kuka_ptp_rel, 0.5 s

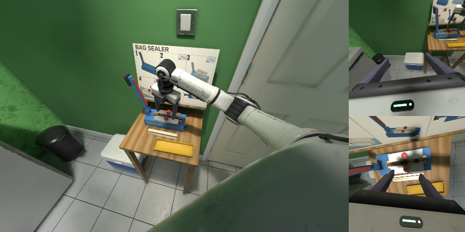R joints 60 28 -49 84 -127 103 97, 566 -207 138, 15 -2 -99, -84 -53 -12, 88. L joints -18 48 65 125 -85 89 -22, 383 426 340, 76 -37 -54, -46 -89 -4, 128. Torso joints 351. Base. Head -28 46. Camera 141 -37 581, 62 -32 -72, -46 -89 0

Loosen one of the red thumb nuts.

R: PTP_REL {A1 0.50, A2 -7.90, A3 3.20, A4 -19.66, A5 -2.87, A6 -0.64, A7 42.24}
R: GRIP(41.9)
L: PTP_REL {A1 -0.06, A2 -0.16, A3 0.03, A4 0.10, A5 -0.04, A6 -0.01, A7 -0.07}
SET_torso({t1 0.9})
